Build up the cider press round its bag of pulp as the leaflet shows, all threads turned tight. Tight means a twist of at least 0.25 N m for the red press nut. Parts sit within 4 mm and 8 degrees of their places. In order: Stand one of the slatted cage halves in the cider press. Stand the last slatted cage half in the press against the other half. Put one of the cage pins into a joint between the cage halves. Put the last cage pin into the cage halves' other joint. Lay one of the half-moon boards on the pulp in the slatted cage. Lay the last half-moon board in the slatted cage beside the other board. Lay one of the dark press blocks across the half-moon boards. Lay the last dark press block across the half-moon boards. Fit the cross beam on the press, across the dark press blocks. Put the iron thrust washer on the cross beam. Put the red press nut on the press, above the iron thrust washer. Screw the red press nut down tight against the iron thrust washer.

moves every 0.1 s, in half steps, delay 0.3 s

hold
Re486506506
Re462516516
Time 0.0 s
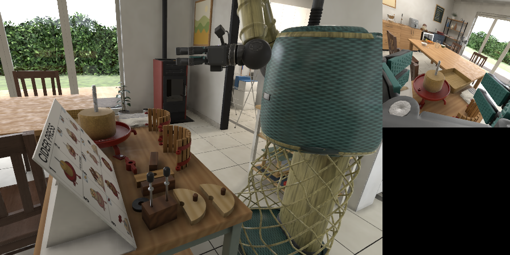C521 R494511437405507531531498595112e547418500

Re448524522
Re448528522
Re465520513
hold
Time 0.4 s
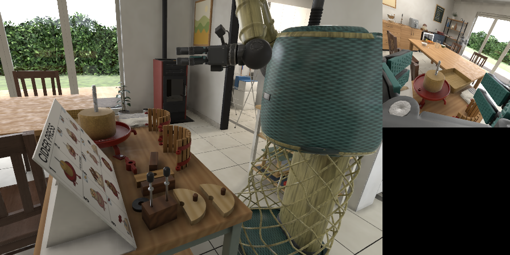C521 R494511437405507531531499595112e543420502

hold
hold
hold
B500500501
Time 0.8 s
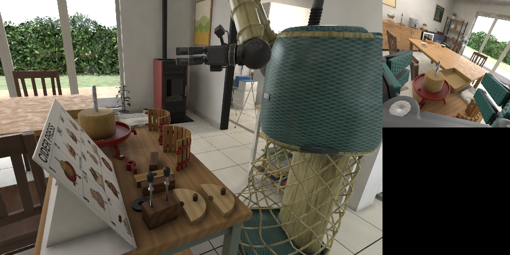C521 R494511437405507531531499595112e535423505

B500500510
B500500527
R501500496 B500500542
B500500546
B500500537
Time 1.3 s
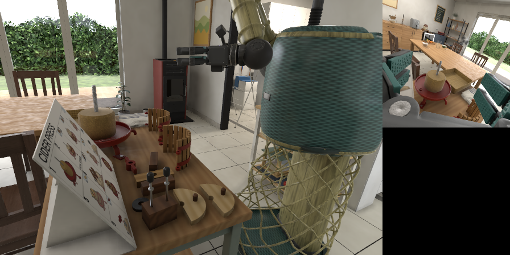C521 R496511433404507528528499596112e535423502

B500500520
hold
R499500504
R499500502
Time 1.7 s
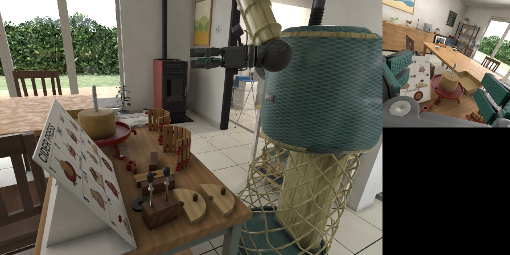C521 R503511418402507518518498598112e535423492

hold
hold
R499520512500500494460e510494501
R497542524498500485460e513488506
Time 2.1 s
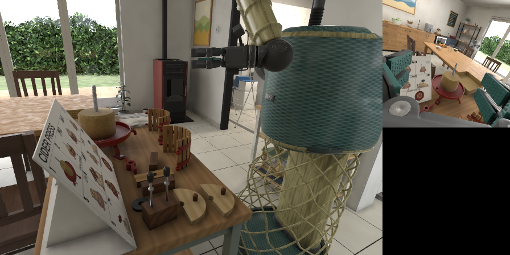C521 R503511418402507517517499598112e535423491

R497552532493502473460e480498532
R496554536491506460460e441514558
R493560540489516453469
R492560541487530452500
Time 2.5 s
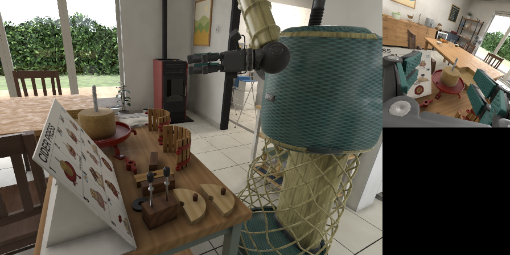C521 R503518422403517518518499598071e534422493

R497558539485538452500
R498556537480542453500
R496556541476544455500
R496554543475544457500
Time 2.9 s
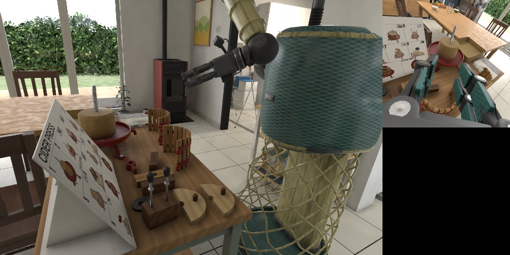C521 R502530430417547529532499595040e522428503

R496554541470542460500
R498556537468542461500
R498558537464542465500
R496558534463542468500e443572608
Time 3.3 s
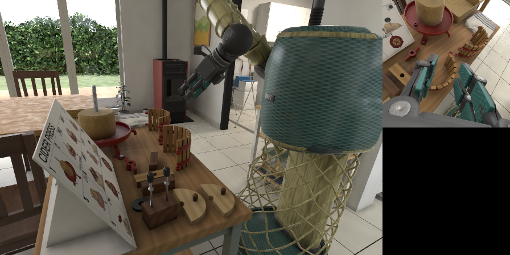C521 R501543440453579539564500577040e502442521

R497558530460542472500e449576616
R498560529458538473500
R497560524461526478500
R499560518465512484500
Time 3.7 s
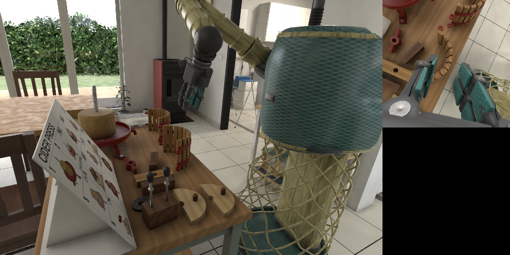C521 R500554446481594527582500557040e493453538

R499556510478504489500
R501546504491502495500
R500526500496500499500
hold
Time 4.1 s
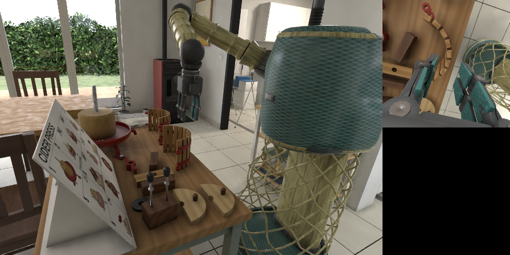C521 R500567451499600502591500542040e486468561

hold
hold
hold
hold
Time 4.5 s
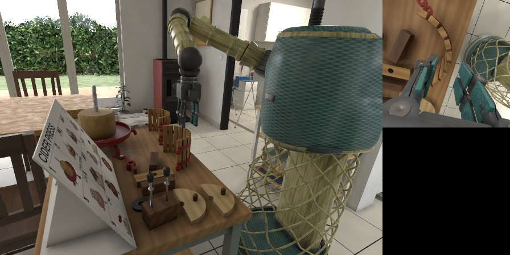C521 R500572451500600500591500542040e484473564

R502498499
hold
R501500498
hold
hold
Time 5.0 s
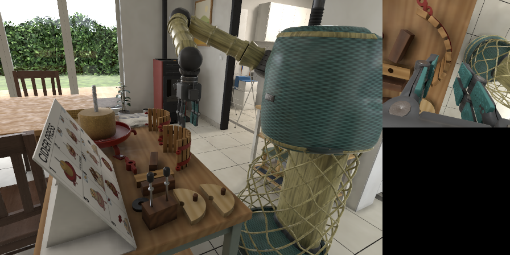C521 R500572451500600500591500542040e484473564

hold
R500512500502500501500e495510494
R500526500503500503500e491516489
R500536500e491516487
R500540500
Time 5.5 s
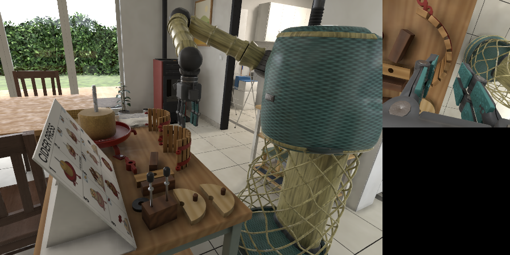C521 R500573451500600500591500542040e484473563

R502536501
R501526498
R501512498
R502504501
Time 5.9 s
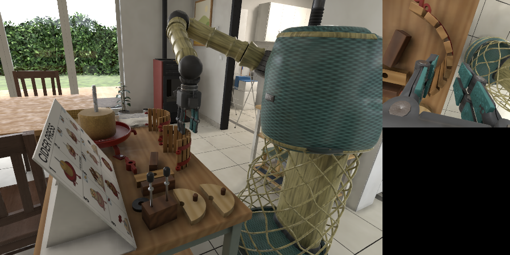C521 R500580451499600501591500542040e482476561

hold
R500500500500500500460
hold
hold
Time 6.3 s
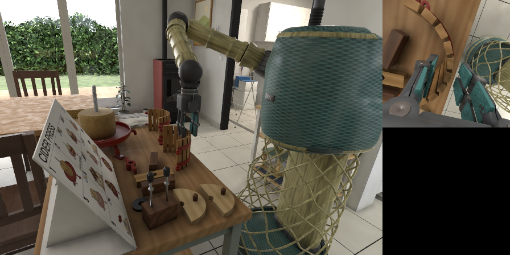C521 R500583451499600501591501542040e481478560

hold
hold
hold
hold
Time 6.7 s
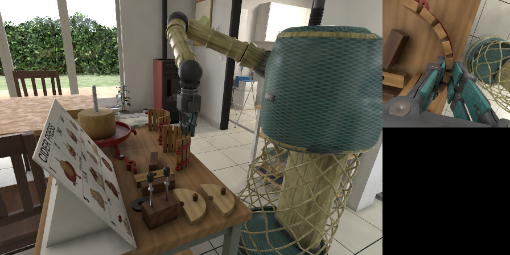C521 R500583451499600501591501542015e481478560

hold
R498474499
R490448499500496500500
R469426499500484500500
R446414499499470502500e511486532
R429416502499454502500e508494536
R422424504498440501500
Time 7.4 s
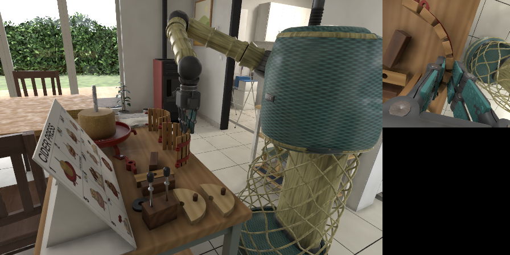C521 R499578451499600501590500543015e483475561

R419428506498434499500
R419430507499434502500
R416430509499434502500
R416432509499432502500e500510513
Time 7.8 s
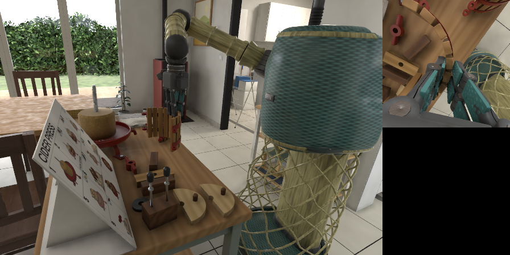C521 R485561452499600500571500570015e485474568

R418432509499432502500
R418432511499432502500
R418432511499434502500
R418434509499434502500
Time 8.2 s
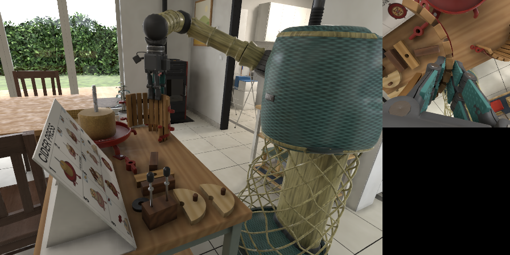C521 R465544454500600500522500598015e485476572

R418436509499432502500
R418436509499432502500e492508483
R416436511499434502500
R412438510499434502500
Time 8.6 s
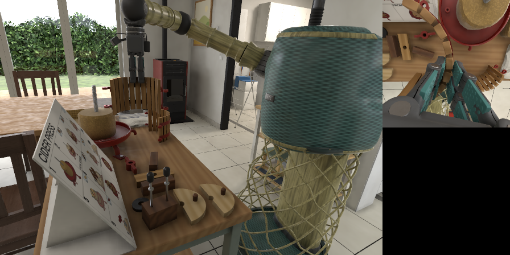C521 R449531456500600500478500598015e485476571

R410444507499434502500
R409448505499432502500
R406456502499432502500
R400470500499432502500
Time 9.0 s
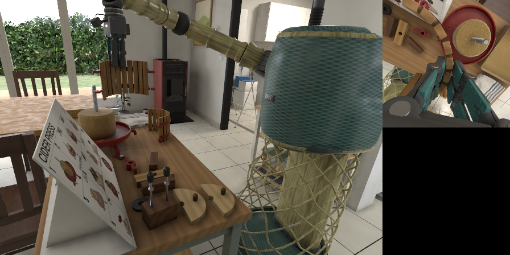C521 R430518459500600500434500575015e483476566

R398494493499434502500
R404520487499434502500
R418552482501432502500
R435574481501434502500
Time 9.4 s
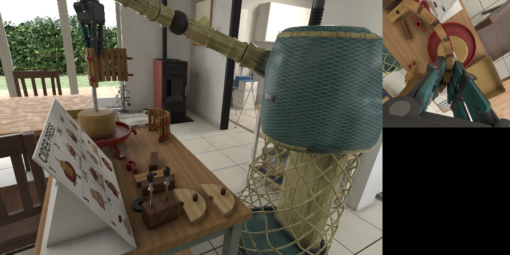C521 R409509460501600500405501533015e481477553

R455592483499440502500
R472602483499448502500
R484608489499464502500
R494608492500480500500
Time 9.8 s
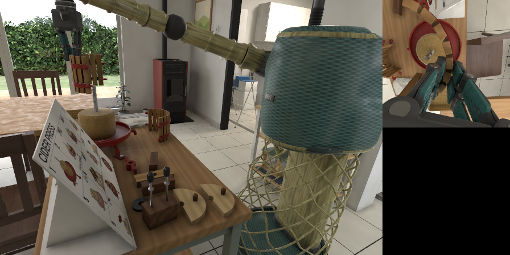C521 R391518457500600500401500483015e478485537

R499606496
R502598499501498498500
R502576499
R502550499
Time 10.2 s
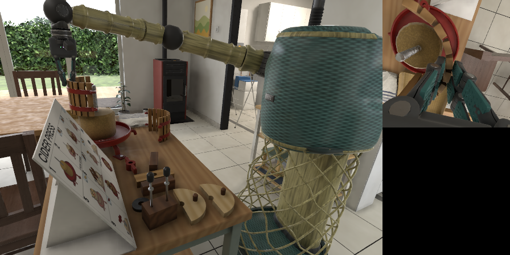C521 R387541455500600499410499456015e475496536

R502522499
hold
hold
hold
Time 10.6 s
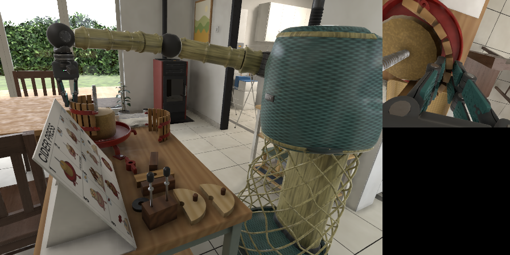C521 R386559454500600499410500456015e473505538

hold
R508508502
R513520504
R509524505501500498500
R503518503
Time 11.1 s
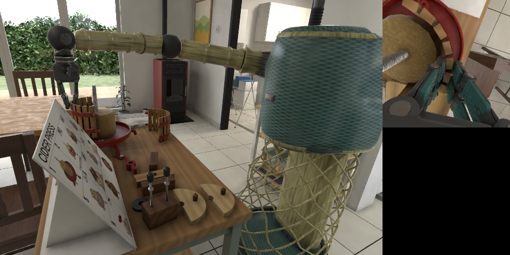C521 R386560454500600499410500456015e473505538

R502508501
hold
hold
hold
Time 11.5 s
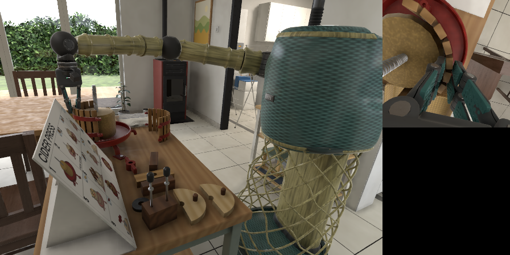C521 R388565455501600499410501456015e473507541

R501500498500500500514
hold
hold
hold
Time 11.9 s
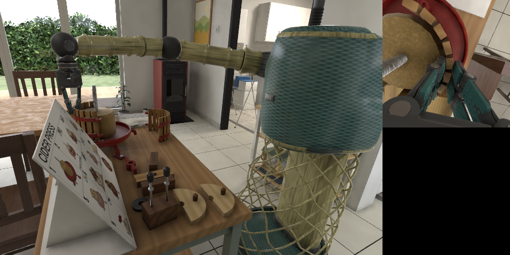C521 R388565455501600499410501456015e473507541

R502496501
R502474501
R499448502500500500511
R497424512e504472501
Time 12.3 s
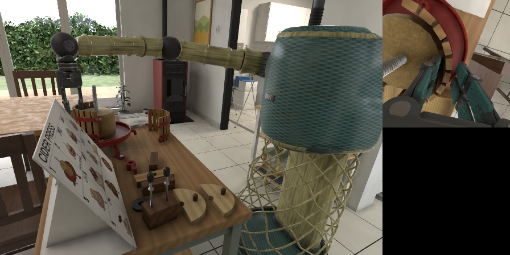C521 R388565455501600499410501456029e473507541

R495416526
R500436550
R513462568
R537488582498500499500
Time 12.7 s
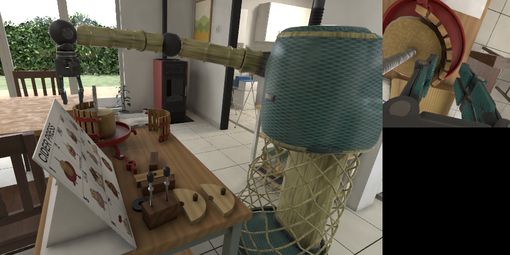C521 R388553457501600499410500456040e473503541

R559504584495500496500
R578512577486500492500
R587516567475498486500
R593518560470498483500
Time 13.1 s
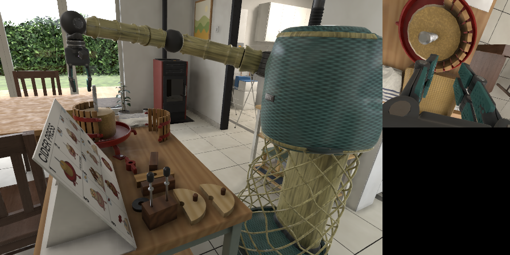C521 R392546472500600498410500456040e475499556

R594518555468500482500
R598518549466498480500e549556625
R599518546466498480500
R599522546466498480500
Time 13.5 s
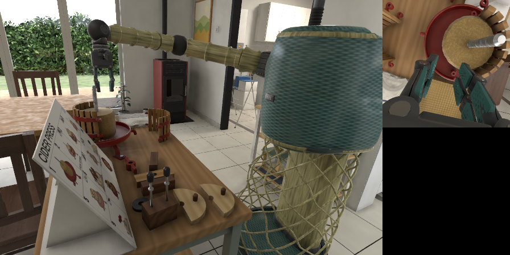C521 R413550488510597478411499455040e484506593

R600522544466498480500
R600522542466498482500
R601524540466498482500
R601526540466498480500
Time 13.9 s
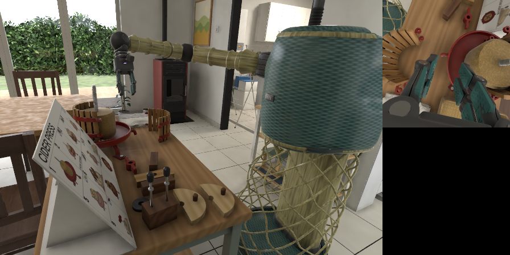C521 R432554497521588458411500454040e493514612

R598530541468498480500
R596536541470498483500e584540577
R591538539473500484500
R572534531482500489500
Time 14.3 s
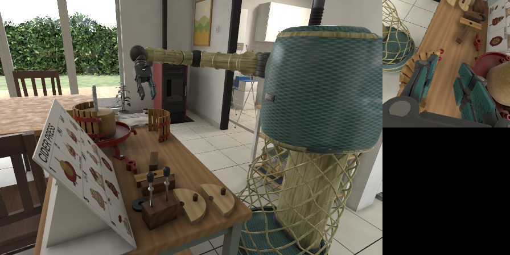C521 R456561507533570437412500453040e513525636

R550530521491498495500
R529526508497498497500
R513522500
R503514497
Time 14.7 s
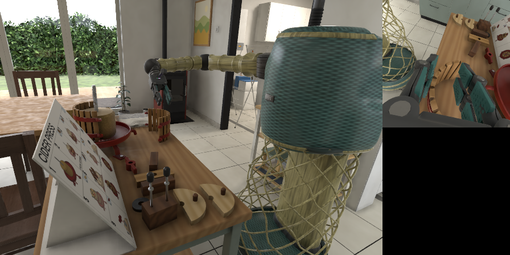C521 R470567514538559429412500453040e525529646

hold
hold
hold
R502514492
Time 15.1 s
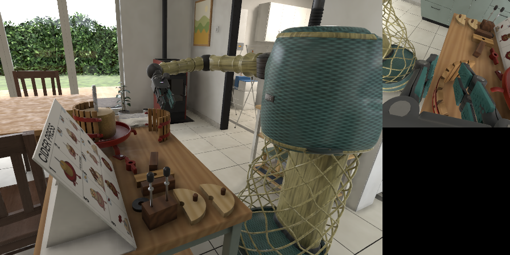C521 R473571514539558428412500452040e528530648

R506532487
R506538485498500499500
R506532487
R504518493
R503506497
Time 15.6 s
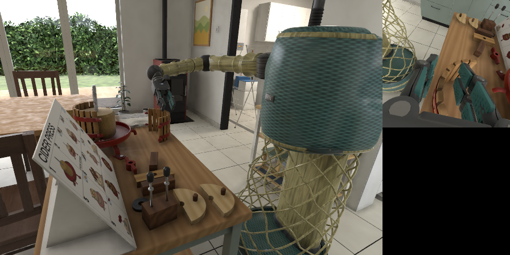C521 R474574513539558428412500452040e527531647

hold
R501498498500500500460
hold
hold
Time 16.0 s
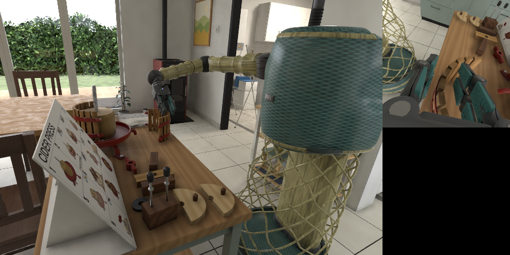C521 R474579511539557428412500452040e526532647

hold
hold
hold
hold
hold
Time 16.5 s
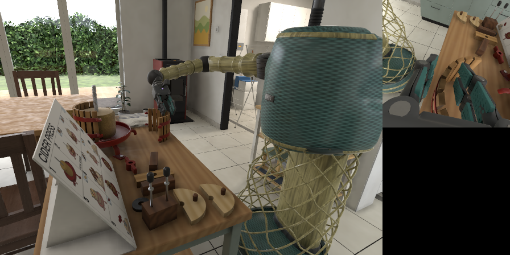C521 R474579511539557428412500452040e526532647

hold
hold
hold
R500500500499500502500
hold
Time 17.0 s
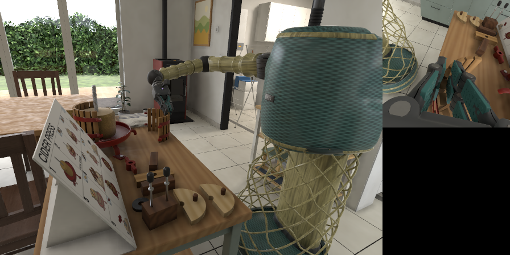C521 R474579511540557428412501452013e526532647

hold
R499478496
R492456491
R474436476
R457428460
R444430448e444498455
R437440444e439498447
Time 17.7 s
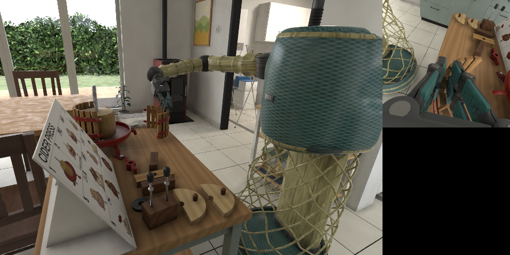C521 R472571509539557428412500452013e524530645

R434448441
R433454439500502500500
R429462436500504500500
R427470435
